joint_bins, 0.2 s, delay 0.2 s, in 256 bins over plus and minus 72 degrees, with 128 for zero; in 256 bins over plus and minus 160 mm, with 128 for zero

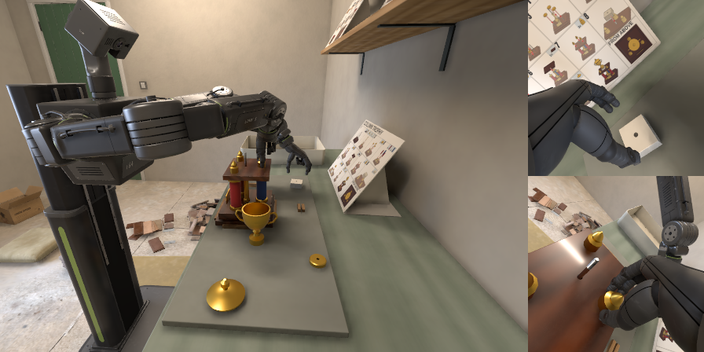R joints 100 24 -94 83 124 -64 -45, 514 18 194, 0 -1 -100, -14 99 -1, 21, tips 13 21 105, 20 56 106, 5 54 106, -8 34 55, -18 33 50. L joints 105 44 -124 82 86 -34 37, 647 239 82, -1 -8 -100, -99 16 0, 63, tips 12 -1 105, 20 -77 105, 5 -77 106, -8 -34 56, -18 -33 50. Torso joints 671. Base. Camera 567 -709 440, -6 93 -37, 100 6 0

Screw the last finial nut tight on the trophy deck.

138 133 117 145 112 149 172 13 129 135 126 128 123 127 128 125 126 128 129 127 128 128 126 128 128 128 128 128 128 128 200 128 128 128 128 128 128 128 128 128 128 128 128 128 128 128 128 128 128 128
